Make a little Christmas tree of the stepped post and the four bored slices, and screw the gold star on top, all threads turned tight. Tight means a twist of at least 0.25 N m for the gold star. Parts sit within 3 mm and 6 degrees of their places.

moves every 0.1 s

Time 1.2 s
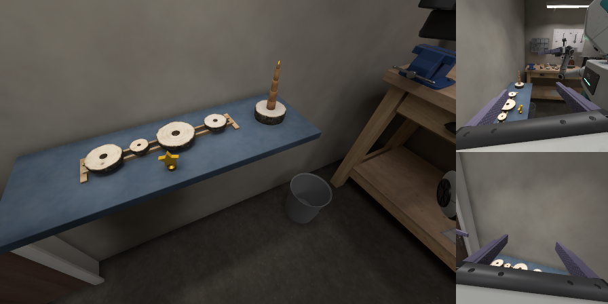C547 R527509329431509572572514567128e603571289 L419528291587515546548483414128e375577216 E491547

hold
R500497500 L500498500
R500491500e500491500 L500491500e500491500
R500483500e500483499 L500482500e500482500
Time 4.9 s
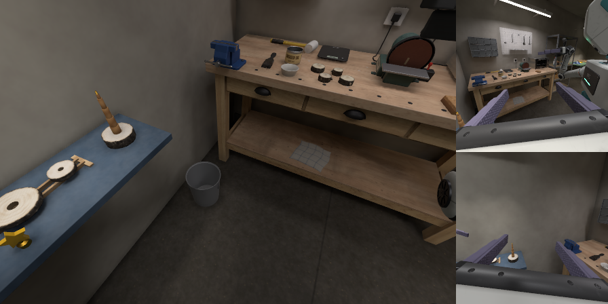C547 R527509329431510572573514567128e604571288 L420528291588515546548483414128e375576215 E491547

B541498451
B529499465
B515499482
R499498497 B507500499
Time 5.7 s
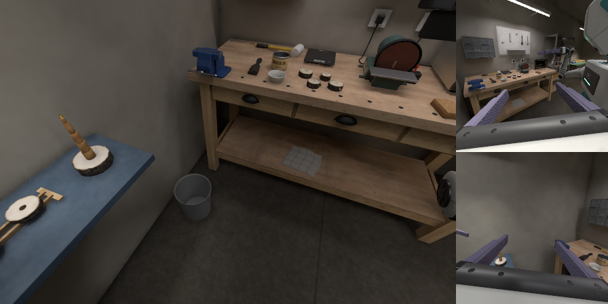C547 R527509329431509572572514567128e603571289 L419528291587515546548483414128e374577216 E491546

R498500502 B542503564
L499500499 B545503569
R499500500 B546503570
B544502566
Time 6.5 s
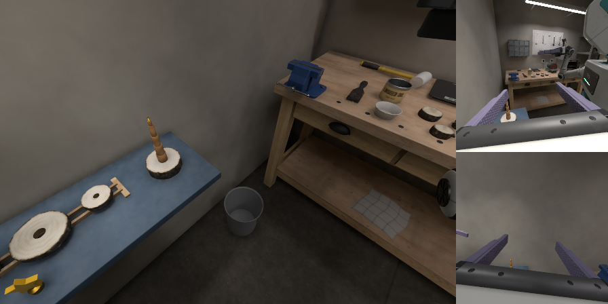C547 R526509329431510572572514567128e603571288 L419528291587515546548483414128e375577215 E492547

B505500509
R502499498 L502499500
hold
L500500500
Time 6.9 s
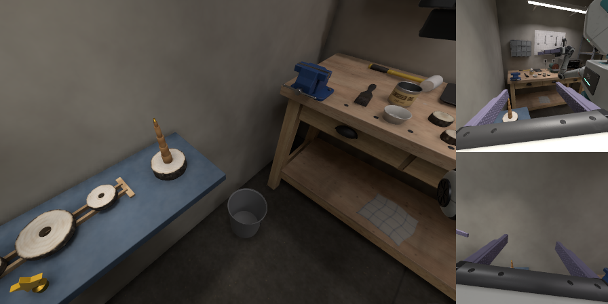C547 R527509329431509572572514567128e603571289 L419528291587515546548483414128e374577216 E491547

L499501501
hold
hold
hold
hold
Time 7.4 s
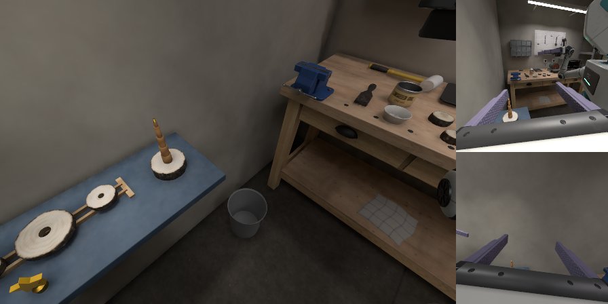C547 R527509329431509572572514567128e603571289 L419528291587515546548483414128e375577216 E491547

E509499
E532496
E564493
E597489
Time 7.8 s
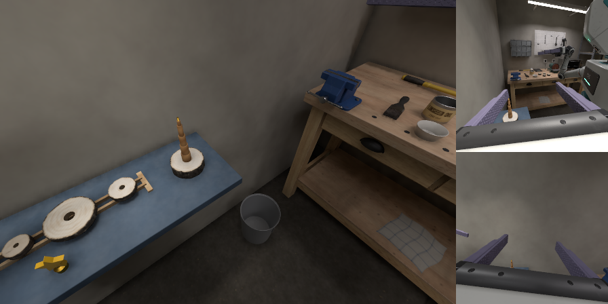C546 R543509323444509582583514555128e612571271 L431528304594515531533483407128e374577237 E501545

E622486
E635485
E634485
E619487
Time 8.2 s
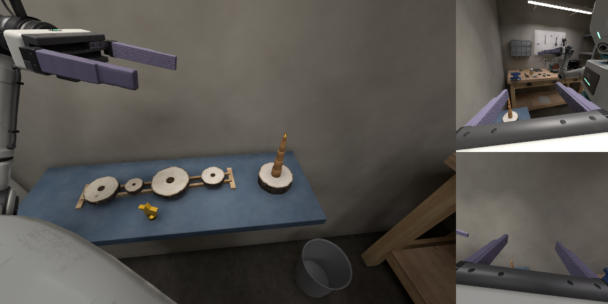C542 R587511285497509600599514501128e617573204 L482530329596515475478483404128e399578303 E534542

E592490
E557493
hold
hold
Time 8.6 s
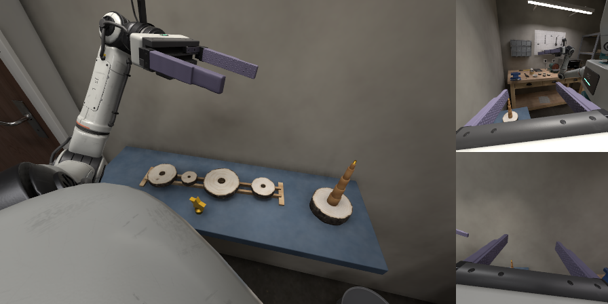C541 R599511261523509597596514476128e607573175 L508530330586515452454483413128e421579326 E548540

hold
hold
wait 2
R498509505498498500500 L510504502498500502500
R497520511495495500500 L522508503497500505500
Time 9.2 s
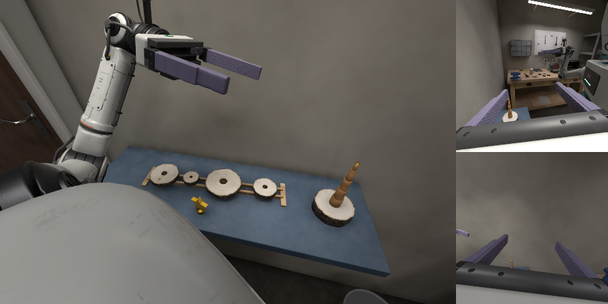C540 R599513261522511597596514477128e606574174 L511531330586516451454481413128e422578327 E549540

R496532517492492499500 L534511505496499510500
R494541521490490499500 L541514506495498513500
R492545523490489499500 L539516506496495515500
R492546524490489499500 L532516506498493516500
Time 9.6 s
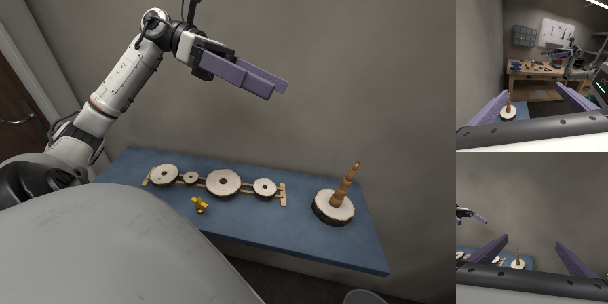C540 R596530270508524597599510489128e602581174 L527537332583529452461468414128e420564334 E549540

R492546523490490499500e490516504 L524516505500491516500
R493547523491491499500e490515505 L519515506501490516500
R493547523492491498500e490514504 L515514505501490515500
R493546522493492498500e490513504 L511514505502489515500
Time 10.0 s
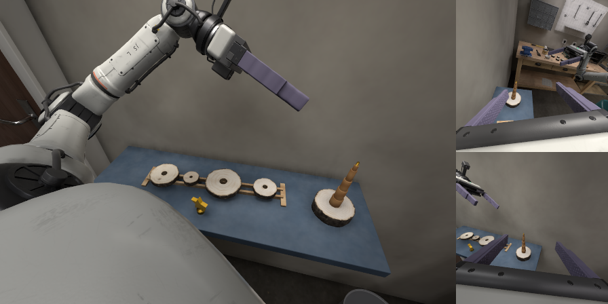C540 R593550281495537593600507502128e598588175 L536544334579549463482462409128e423553339 E549540

R493545522494494498500 L507515504502489515500
R493546522494495498500 L504515504502489514500
R493545522495496498500 L501516505503489514500
R493545521497498498500 L499517505503489514500
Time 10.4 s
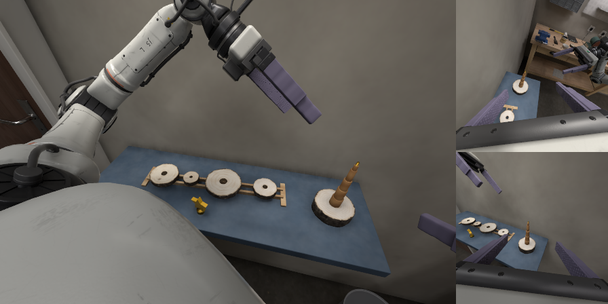C540 R590571291488545589599505510128e593593178 L538551336571567479506464407128e431551342 E549540

R493545520498499498500 L497518505503488513500
R493546520499499498500 L494519506503488513500
R492545519499500497500 L491520506503488513500
R492544517499500497500e481515503 L490521507503487512500
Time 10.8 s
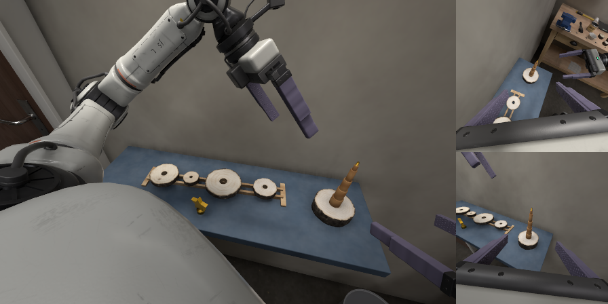C540 R587591300489547587599502512128e586600178 L535559339558581494530472409128e436550344 E549540

R493538514498498498500e486511505 L487522507504486511500
R494532510496497499500 L485524508504486511500
R496524507496497499500 L482526510503486510500
R497516505497498499500 L480528511503485510500
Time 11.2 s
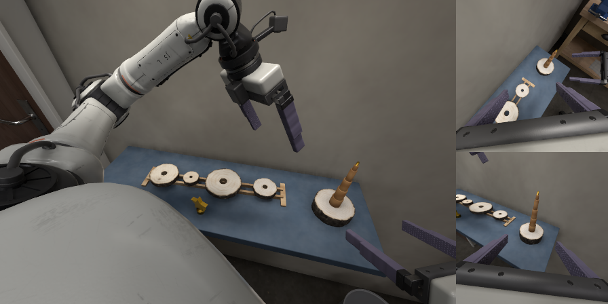C540 R584605305487552585599500516128e582603180 L529570343544589510552484416128e436549344 E549540

R498508502498499500500 L477531511503484509500
L474534512503484507500
L471537514504484506500
L469539516504483505500
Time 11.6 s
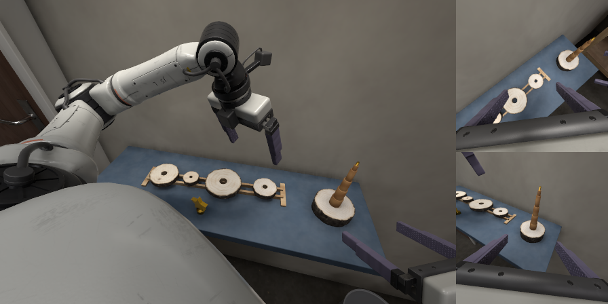C540 R584608305486553584599500517128e582603181 L518585349529593524573495432128e429550342 E549540

L469540517503484503500
L470539517503485501500
L473534514503487500500
L477528512502490500500
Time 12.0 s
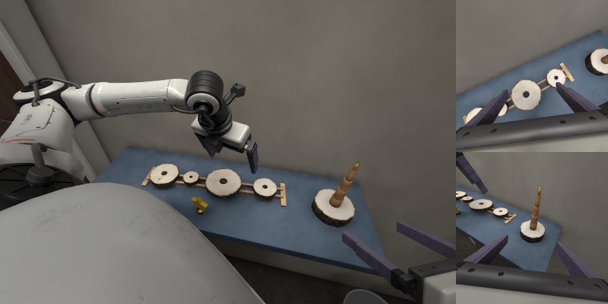C540 R584607305486553584599500517128e582603181 L505602356520592534587500450128e416545336 E549540

L484521509502493500500
L489514506501495499500
L494508503501497499500
L498504501
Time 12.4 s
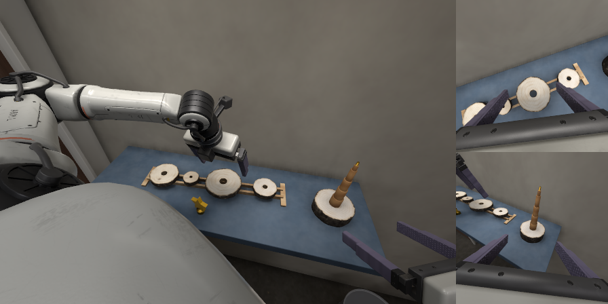C540 R584607305486553584599500516128e582603181 L499609359518591538591500457128e412542333 E549540

L500502500
hold
L500500500
hold
hold
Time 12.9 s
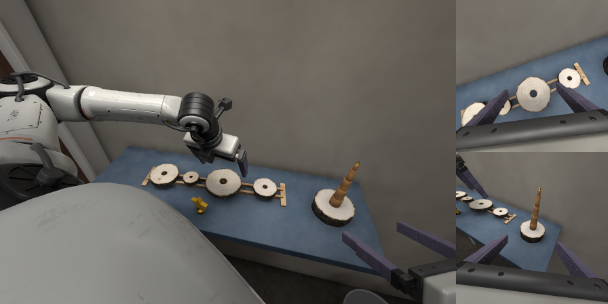C540 R584607305486553584599500516128e582603181 L499609359518591538591500458128e412542333 E549540

L500508500
L500516500
L500522500
L500525499
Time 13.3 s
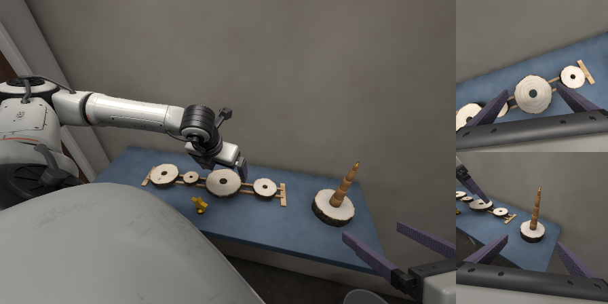C540 R584607305486553584599500516128e582603181 L499617359518591538591500458128e413543333 E549540

L500522500
L500518500
L500514500
L500511500
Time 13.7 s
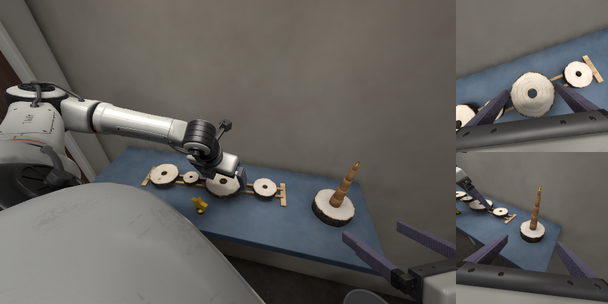C540 R584607305486553584599500516128e582603181 L499624359518591538591500458128e414546334 E549540

L500506500
hold
hold
hold
L500499500499500500460
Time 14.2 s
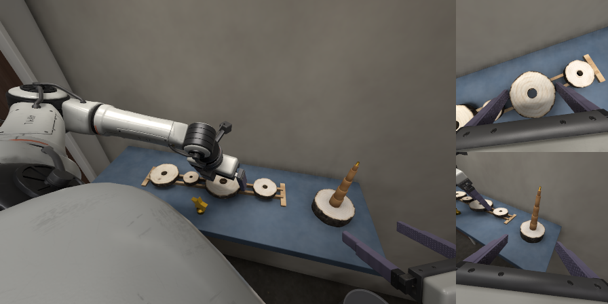C540 R584607305486553584599500516128e582603181 L499625358518591538591500458128e414547334 E549540

L500499500499500500460
L500500500500500500460
hold
hold
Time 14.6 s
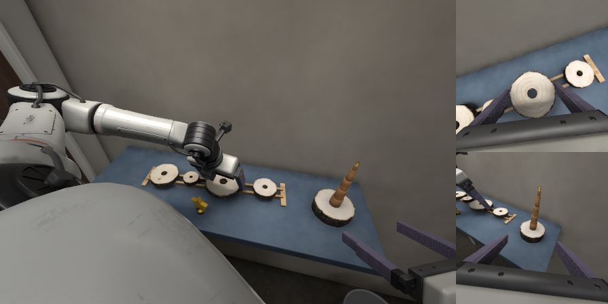C540 R584607305486553584599500516128e582603181 L499625359518591537591500458118e414547334 E549540

L500500500500500501490
L500500500500500501490
L500499500500500500490
L500493500
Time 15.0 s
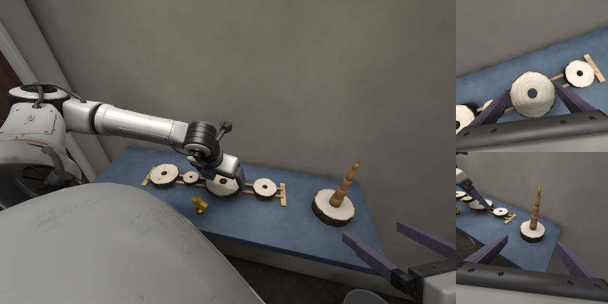C540 R584607305486553584599500516128e582603181 L499625358517591537591500458118e414547334 E549540

L501483500
L503470499500501500500
L507459498500502500500
L515454496500503500500
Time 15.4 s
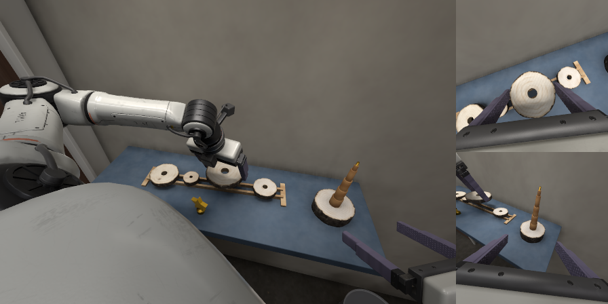C540 R584607305486553584599500516128e582603181 L502610358518591537590500456118e414544334 E549540

L524456493500505500500
L532462491500507500500
L540467489500509500500e544521520
L545471487500510500500
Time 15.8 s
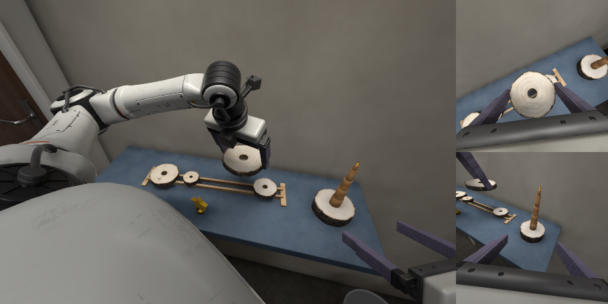C540 R584607305486553584599500516128e582603181 L517593353522591534584500445118e427552341 E549540

L548474486500511500500
L549475486500511500500
L549475486501511499500e552491509
L549476486501511499500e545477507
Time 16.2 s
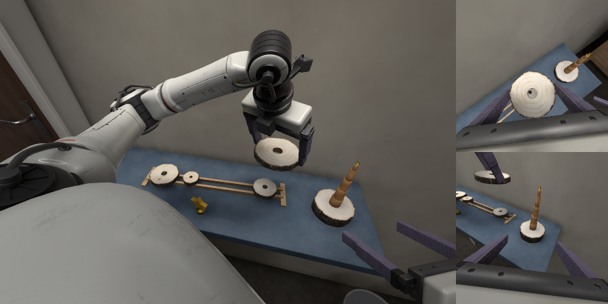C540 R584608305486553584599500516128e582603181 L538583347527591530573501432118e452555346 E549540

L549477485500510499500e543475504
L550480485500509499500e544478500
L552484485500508499500e545485496
L551488485500505499500e546490492
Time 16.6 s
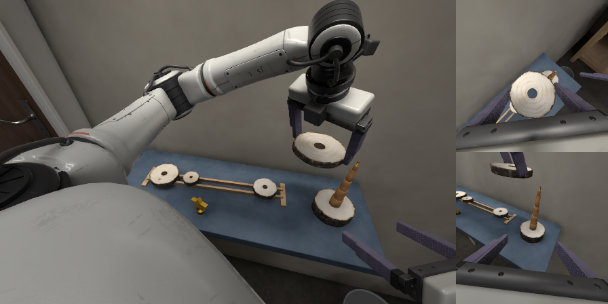C540 R584608305486553584599500516128e582603181 L561575340531591526564500423118e473545346 E549540

L549493486500503499500
L544497488
L535502490
L524505494
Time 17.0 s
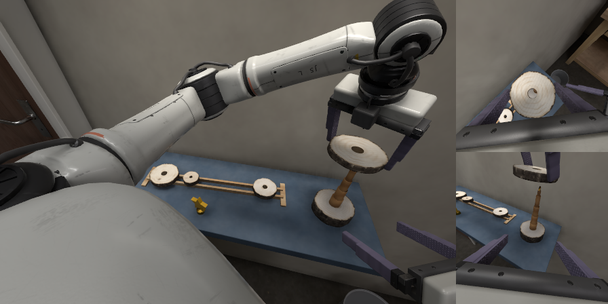C540 R584608305486553584599500516128e582603181 L578574335531591526563500422118e490542341 E549540

L513509497
L505509499
L502505499
L500502499
